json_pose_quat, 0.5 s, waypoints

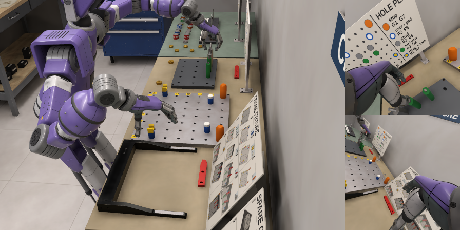R 388 -383 243, 14 10 -98, 81 56 17, 96, tips 15 -12 123, 21 106 124, 4 106 125, -13 107 122. L 510 441 143, 0 0 -100, -100 0 0, 38, tips 15 -20 124, 24 -74 126, 6 -74 126, -10 -40 66. Base. Camera 626 -1335 924, -15 82 -55, 99 15 -6
{"right": {"position": [0.388, -0.383, 0.243], "rotation": [0.040, 0.462, 0.883, 0.077], "gripper": 0.096, "thumb": [0.015, -0.012, 0.123], "index": [0.021, 0.106, 0.124], "middle": [0.004, 0.106, 0.125], "ring": [-0.013, 0.107, 0.122]}, "left": {"position": [0.510, 0.441, 0.143], "rotation": [0.000, -0.706, 0.708, -0.002], "gripper": 0.038, "thumb": [0.015, -0.020, 0.124], "index": [0.024, -0.074, 0.126], "middle": [0.006, -0.074, 0.126], "ring": [-0.010, -0.040, 0.066]}, "base": [0.000, 0.000, 0.000]}

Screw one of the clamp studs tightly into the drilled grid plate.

{"left": {"position": [0.500, 0.518, 0.125], "rotation": [0.001, -0.706, 0.708, -0.001]}}
